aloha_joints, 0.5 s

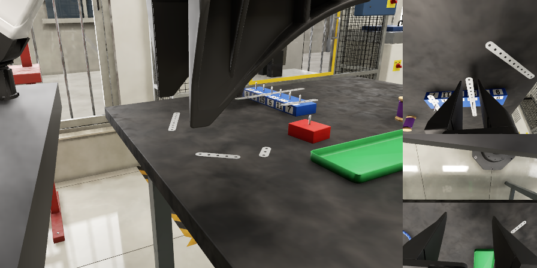R joints 13 -1 110 71 89 12, 279 -238 136, 0 2 -100, 0 100 2, 75. L joints 19 38 80 43 100 26, 507 157 42, 36 6 -93, -15 99 0, 26. Camera 216 -453 186, 32 89 -34, 94 -34 -2
[0.332, 0.659, 1.403, 0.742, 1.743, 0.449, 0.34, 0.219, -0.009, 1.913, 1.233, 1.553, 0.215, 1.00]

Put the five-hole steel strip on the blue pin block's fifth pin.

[0.539, 0.523, 1.529, 0.641, 1.748, 0.376, 0.34, 0.219, -0.009, 1.913, 1.233, 1.553, 0.215, 1.00]
